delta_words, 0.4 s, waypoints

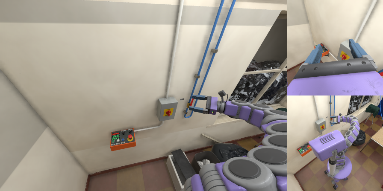R 309 371 482, -84 18 52, 46 -29 84, 87. Base. Camera 1817, 0 55 83, 100 0 0

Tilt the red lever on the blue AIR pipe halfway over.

R right 56 down 29 away 50 tipnear 12 cw 13 tipright 3 close 14 B500500500
